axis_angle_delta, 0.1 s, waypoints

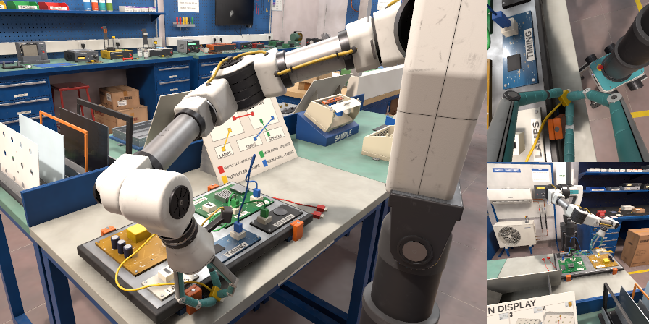R 318 71 875, -7 -45 -89, -54 77 -34, 12, tips 0 -17 198, 4 2 194, -12 11 198. Base. Camera 35 580 1377, 39 -84 -37, -90 -43 2

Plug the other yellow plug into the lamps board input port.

position: -0.1 0.1 0.3; rotation: -0.10 -0.85 0.52 0.6; gripper: 0.0; thumb: 0.0 1.1 -0.3; index: -0.3 -0.1 0.0; middle: 1.1 -1.4 -0.4
base: 0.1 0.0 0.0
